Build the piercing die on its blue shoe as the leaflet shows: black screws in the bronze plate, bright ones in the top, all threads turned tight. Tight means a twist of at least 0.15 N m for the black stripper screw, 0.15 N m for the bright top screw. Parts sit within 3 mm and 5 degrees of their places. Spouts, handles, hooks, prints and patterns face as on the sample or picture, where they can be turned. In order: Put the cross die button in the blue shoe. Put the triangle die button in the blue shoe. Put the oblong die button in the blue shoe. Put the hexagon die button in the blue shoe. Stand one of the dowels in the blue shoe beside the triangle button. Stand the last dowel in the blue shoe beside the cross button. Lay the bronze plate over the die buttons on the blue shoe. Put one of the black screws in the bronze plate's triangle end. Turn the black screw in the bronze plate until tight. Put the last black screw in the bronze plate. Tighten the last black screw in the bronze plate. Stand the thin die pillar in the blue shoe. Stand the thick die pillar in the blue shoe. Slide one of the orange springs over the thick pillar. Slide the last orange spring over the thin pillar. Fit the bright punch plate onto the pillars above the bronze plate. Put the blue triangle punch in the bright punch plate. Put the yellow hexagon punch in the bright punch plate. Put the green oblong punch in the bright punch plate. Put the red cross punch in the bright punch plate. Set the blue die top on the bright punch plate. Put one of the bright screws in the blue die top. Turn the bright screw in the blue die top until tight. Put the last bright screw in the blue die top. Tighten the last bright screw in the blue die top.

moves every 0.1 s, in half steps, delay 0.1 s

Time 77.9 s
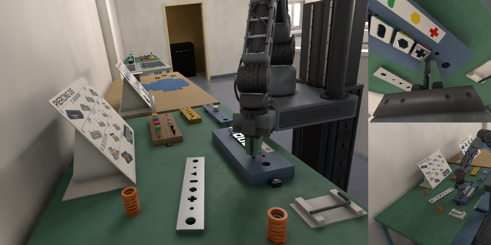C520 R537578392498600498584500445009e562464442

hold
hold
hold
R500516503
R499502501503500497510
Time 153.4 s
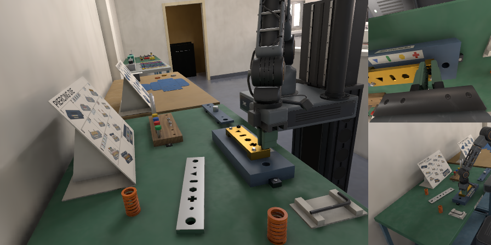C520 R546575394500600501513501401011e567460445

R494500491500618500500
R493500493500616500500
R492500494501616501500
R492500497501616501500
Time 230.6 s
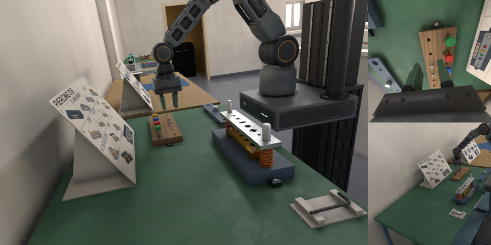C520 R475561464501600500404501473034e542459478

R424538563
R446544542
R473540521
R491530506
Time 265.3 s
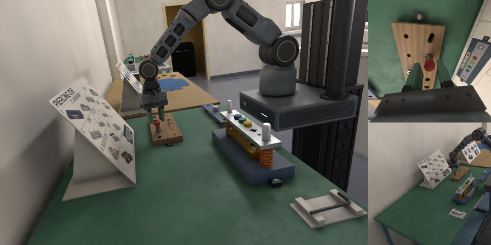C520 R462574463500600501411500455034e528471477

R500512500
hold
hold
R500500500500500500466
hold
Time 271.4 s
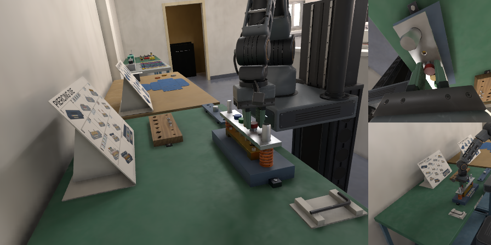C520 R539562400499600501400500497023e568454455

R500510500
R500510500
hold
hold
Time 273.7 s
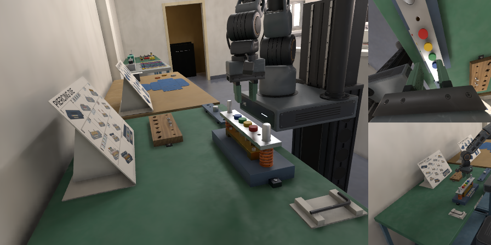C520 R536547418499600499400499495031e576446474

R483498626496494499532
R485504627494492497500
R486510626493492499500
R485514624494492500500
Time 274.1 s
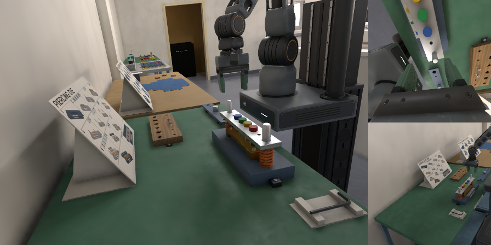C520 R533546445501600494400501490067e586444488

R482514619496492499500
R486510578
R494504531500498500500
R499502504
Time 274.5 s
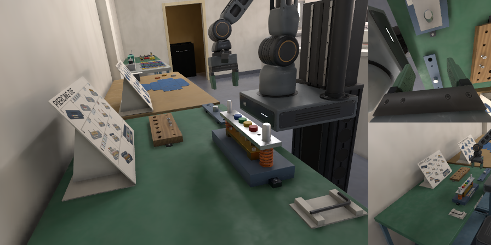C520 R530548468503599489401501486072e591444490

hold
hold
R500484503
R498472510
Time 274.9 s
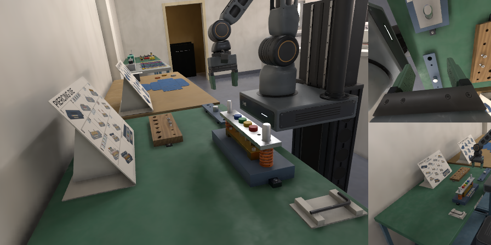C520 R530548469503599490401501485072e591444490

R495474532
R492488558
R489510583499498499500
R489534603496494499500
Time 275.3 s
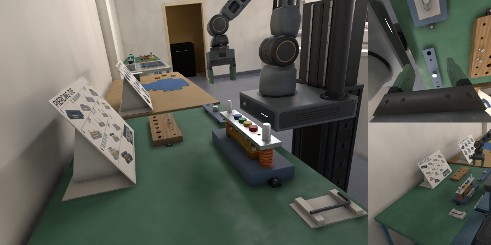C520 R529544475503599490401501485072e596445490

R488552607494494500500
R488564605496494501500
R488576596497494500500
R489584586497494500500
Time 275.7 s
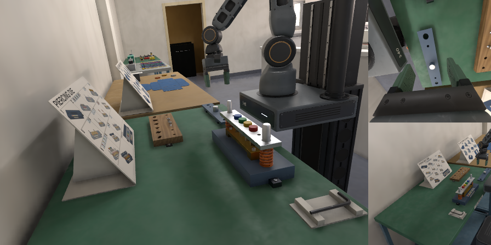C520 R526553497503599485402500481072e582444490

R495586564
R497580540
R498560518
R499536507
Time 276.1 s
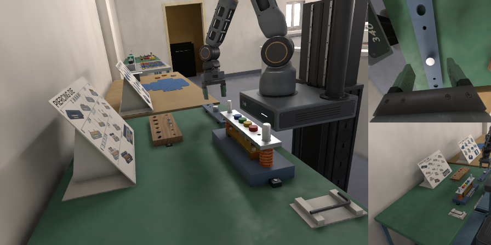C520 R525571511504598483402500479072e561449501

R501518501
hold
hold
hold
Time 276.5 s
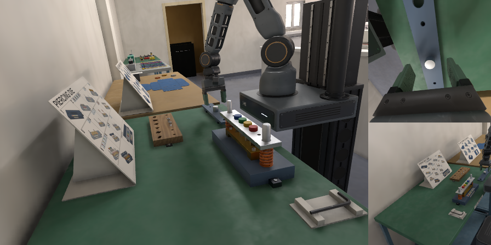C520 R525576512504599484402500479072e557451503

R499508499
R499516499499500499500
R500528500
R500538500
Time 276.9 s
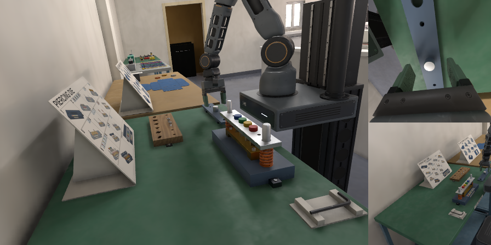C520 R524579512504598483402501479072e553453505

R500540500
R500536500
R500526500
R500516500
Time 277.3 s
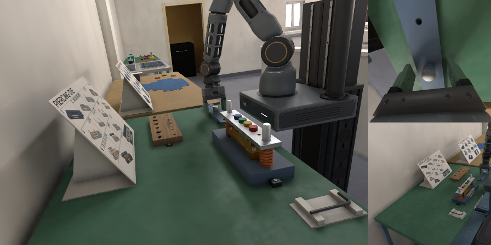C520 R524587512504598483402501478072e547457508

R500508500
hold
hold
R500500500500498500460
R500500500500498500460
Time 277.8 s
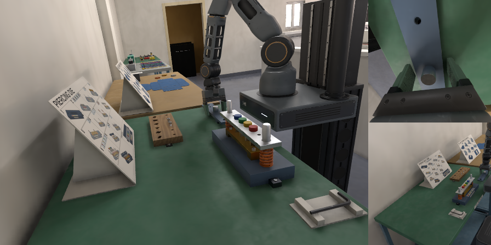C520 R524588512504598483402501478072e545458509

R500500500500500500460
hold
R500500500500500500460
R500500500500500500460
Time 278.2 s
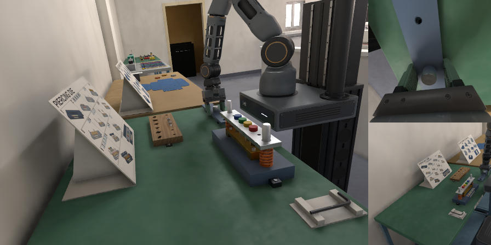C520 R525588512504598483402501478056e545458509

R500500500500500500490
R500500500500500500490
R500500500500500500490
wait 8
R499484499
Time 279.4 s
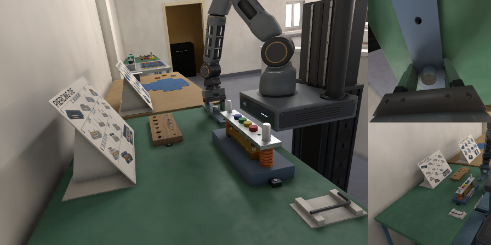C520 R525588512504598483402501478056e545458509

R499464499
R500430497
R501396496
R503384486
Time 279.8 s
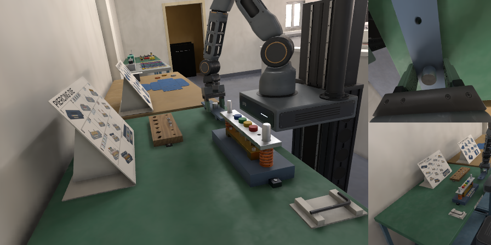C520 R524582511505598483402501478056e551454506

R502388473
R503396455
R506404441
R509418424
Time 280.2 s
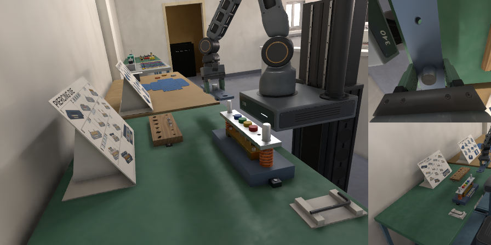C520 R525559506505599484402501478056e574445493

R508432414499500501500
R509444404
R510454398
R511464394
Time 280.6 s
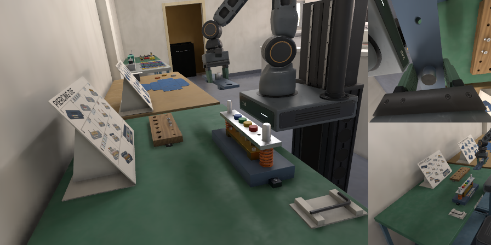C520 R527546488504599484402501479056e592444488

R510470393
R511476391
R511480391
R512486390497500500500
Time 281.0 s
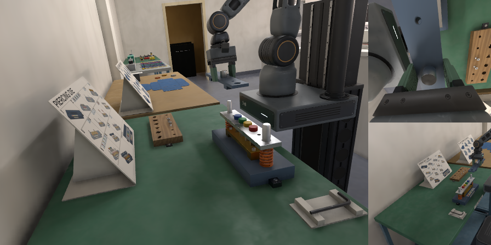C520 R530541465504599485402501479056e596445491

R510490390
R510494390
R510498390
R511504388
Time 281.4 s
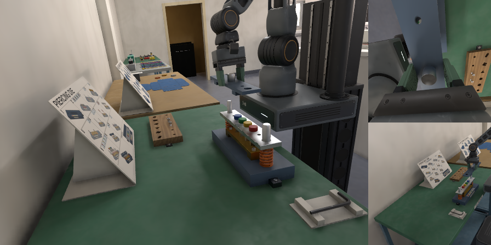C520 R533541442504599485402501479056e588444490

R511508394
R509518407497502500500
R506526424
R503526455
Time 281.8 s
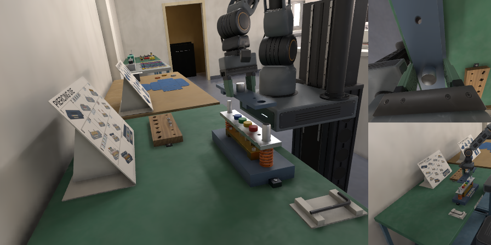C520 R535546420504599484402501479056e577445479

R500518483
R500506497
hold
hold
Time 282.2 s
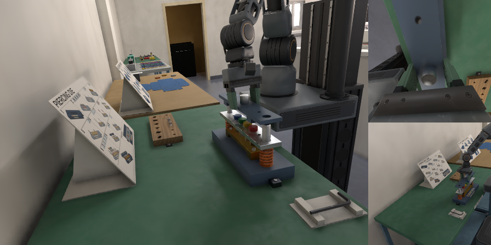C520 R536552414504599484402501480056e573447472

R499488501
hold
hold
hold
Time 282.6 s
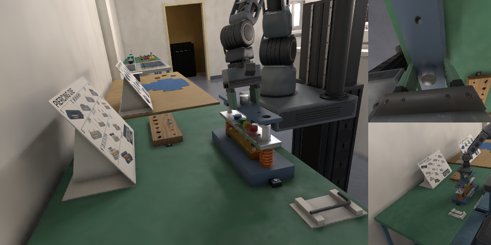C520 R536552413504599484402501480056e573447472

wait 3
R503490503499498501500
R503494503
R501498504
R500500503
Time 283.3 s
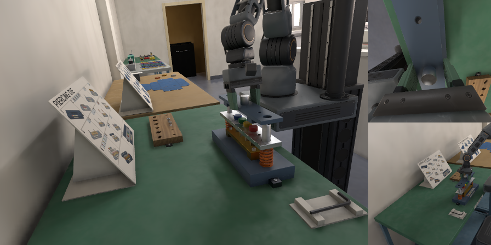C520 R536553414504599483402500479056e573447472

R500500503
R501500501
R501500501
R501500501
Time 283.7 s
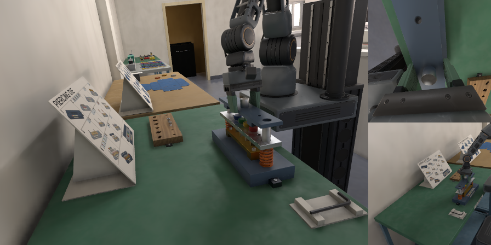C520 R536555414504599483402500479056e572447471

R500500503
R500502503
R501502501
R501500501
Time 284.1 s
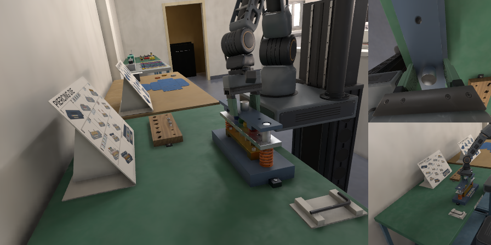C520 R536557414504598483402500479056e571448470

R500500503
R500502503
R501502501
R501500501
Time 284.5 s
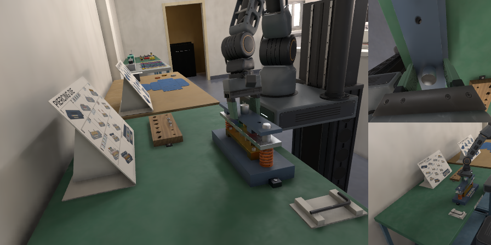C520 R536560414504598483402500479056e570449468

R500500503
R500500503
R501500501
R501498501
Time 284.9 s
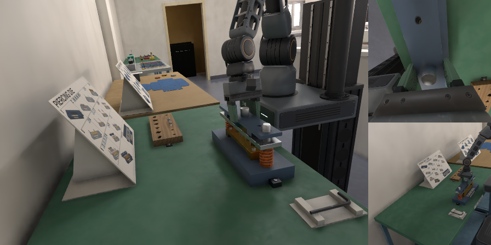C520 R536562414504598483402500479056e569449467

hold
hold
R501490501500500500500
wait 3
R501500501500500500510
hold
hold
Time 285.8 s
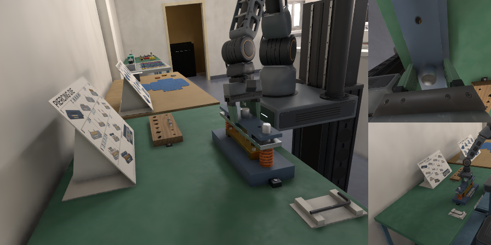C520 R536562414504599483402500479056e569449466

hold
hold
hold
R500494500
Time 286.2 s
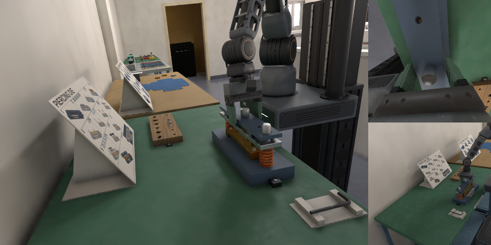C520 R536562414504599483402500479066e569449466

R499480501
R499466501
R500452500
R494444506500500500460
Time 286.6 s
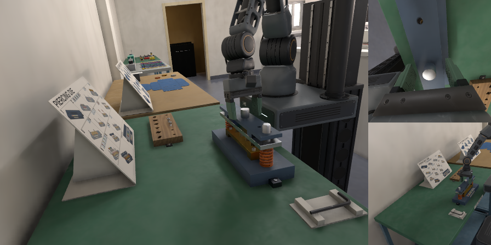C520 R536557414504599483402500479066e572448470

R483448520500500500460
R464462541499494501460
R444482566501478504461
R433496580503464506500
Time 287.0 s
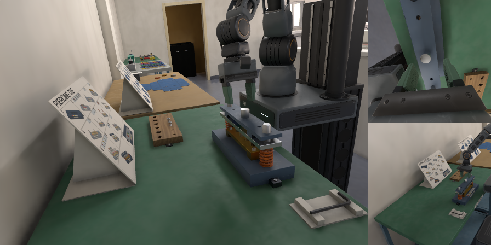C520 R532548418503598483403499477053e575446476

R437504576503448509500
R444510566503438511500
R451512559503434511500
R456512552503432511500
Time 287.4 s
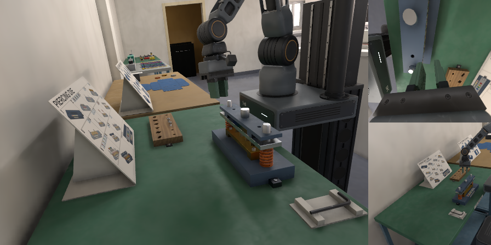C520 R518548436503599486420494440023e571446479

R458512549504432510500
R460512550504434510500
R458512552503434509500
R457512550503434509500
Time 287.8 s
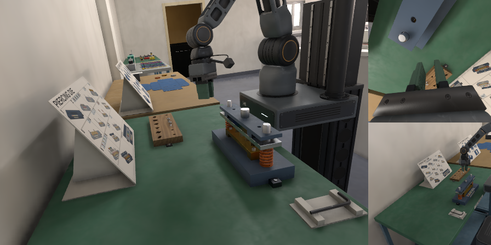C520 R510550445503599489454491412023e567447479

R458514549503432509500
R458516549504432507500
R460516550504432507500
R458516549504432507500
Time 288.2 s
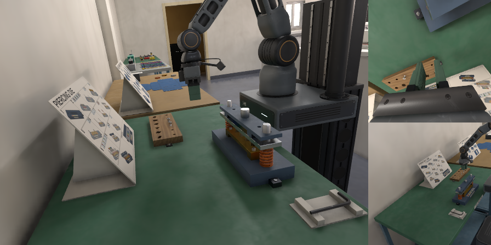C520 R501553456502600492503492400023e561449480

R460516548504432507500
R460518548506432506500
R458520549504432504500
R458520549504434504500
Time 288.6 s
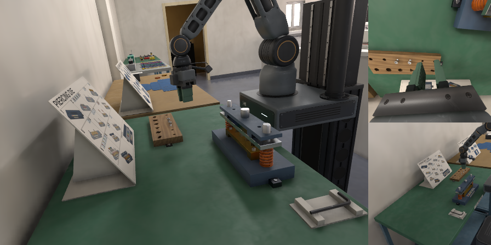C520 R492557467501600495551495414023e553451482

R458524552504434504500
R453530557504436504500
R443542567504442501500
R441552569504454501500
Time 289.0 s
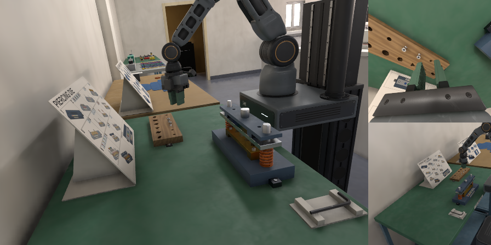C520 R481564480500600499588499453023e541458486

R453560557501474501500
R468558539501490501500
R483546520
R494528506
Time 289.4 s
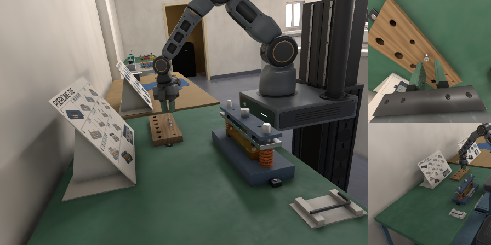C520 R472575491500600500595500469023e532466490

R500512500
hold
hold
hold
